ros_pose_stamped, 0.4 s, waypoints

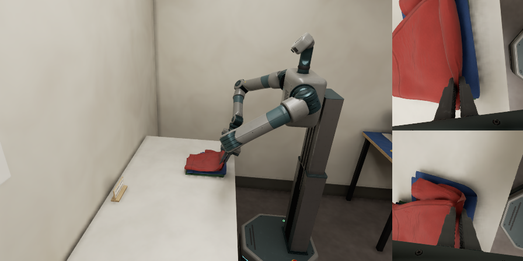R 465 -220 878, 34 11 -94, -94 0 -34, 9. L 470 -32 878, 35 -10 -93, -94 0 -35, 8. Base. Camera 513 1566 1869, 8 -90 -42, -99 -10 3
right_pose: {position: {x: 0.4647, y: -0.2202, z: 0.8778}, orientation: {x: -0.701, y: 0.690, z: -0.083, w: 0.160}}
right_gripper: {position: 0.0085}
left_pose: {position: {x: 0.4700, y: -0.0321, z: 0.8779}, orientation: {x: -0.687, y: 0.703, z: -0.160, w: 0.092}}
left_gripper: {position: 0.0084}
base: {forward: 0.0000, left: 0.0000, turn_left: 0.000}

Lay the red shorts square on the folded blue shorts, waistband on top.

right_pose: {position: {x: 0.4525, y: -0.2206, z: 0.8696}, orientation: {x: -0.700, y: 0.689, z: -0.087, w: 0.165}}
right_gripper: {position: 0.0050}
left_pose: {position: {x: 0.4571, y: -0.0323, z: 0.8700}, orientation: {x: -0.686, y: 0.703, z: -0.162, w: 0.095}}
left_gripper: {position: 0.0053}
base: {forward: 0.0000, left: -0.0001, turn_left: 0.000}
